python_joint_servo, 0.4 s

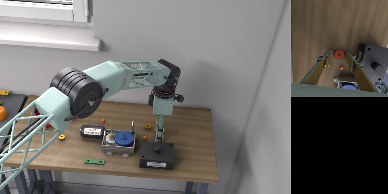R joints 38 70 46 0 65 52, 873 -654 32, 0 1 -100, -100 -1 0, 60. Torso joints 143. Camera -290 -601 1237, 76 1 -65, 6 -100 5
arm.servo_j([0.660, 1.219, 0.799, 0.002, 1.131, 0.903])
arm.gripper.move(0.060)
torso.move(0.143)

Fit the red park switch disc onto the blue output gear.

arm.servo_j([0.660, 1.224, 0.803, 0.002, 1.120, 0.903])
